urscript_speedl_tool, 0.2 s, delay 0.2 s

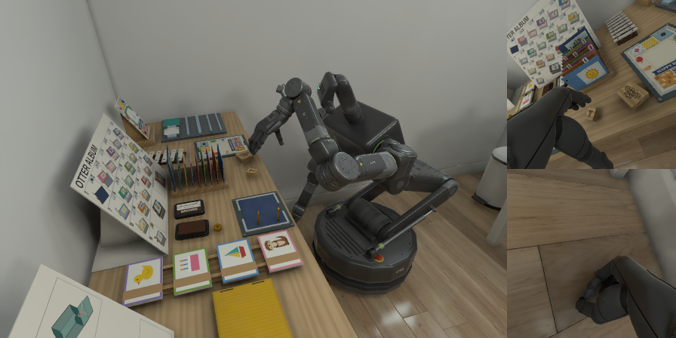R 181 1409 1396, 27 94 -19, -78 34 53, 2, tips 23 27 125, 20 44 118, 6 44 74, -10 40 66, -21 39 60. L 23 523 967, -3 100 4, 93 1 35, 96, tips 15 12 123, 21 -106 124, 4 -106 125, -13 -107 122, -28 -104 102. Base. Camera 1419, -3 54 84, 100 5 0

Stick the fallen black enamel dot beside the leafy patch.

speedl(in_tool([0.000, -0.001, -0.004, 0.00, 0.00, 0.00]), a=5) # right
rq_move(255) # right
set_thumb([0.000, 0.000, 0.000]) # right
set_index([0.000, 0.000, 0.000]) # right
set_middle([0.000, 0.000, 0.000]) # right
set_ring([0.000, 0.000, 0.000]) # right
set_little([0.000, 0.000, 0.000]) # right
speedl(in_tool([0.000, 0.000, 0.000, 0.00, 0.00, 0.00]), a=5) # left
rq_move(0) # left
set_thumb([0.000, 0.000, 0.000]) # left
set_index([0.000, 0.000, 0.000]) # left
set_middle([0.000, 0.000, 0.000]) # left
set_ring([0.000, 0.000, 0.000]) # left
set_little([0.000, 0.000, 0.000]) # left
set_base([0.000, 0.000, 0.00])
